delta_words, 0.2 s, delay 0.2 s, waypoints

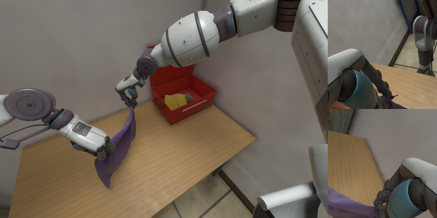R -176 444 490, 0 100 0, -98 0 21, 0, tips 23 46 154, 32 62 155, 6 61 153. L -225 444 205, 0 100 0, -99 0 15, 0, tips 19 -47 153, 34 -60 154, 4 -60 154. Base. Head -12 45. Camera 1546, 0 71 71, 100 0 0

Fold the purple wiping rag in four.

R down 20 cw 1t502532487i496479490m500494496 L down 20t505469487i495516492m502509495 B500500500
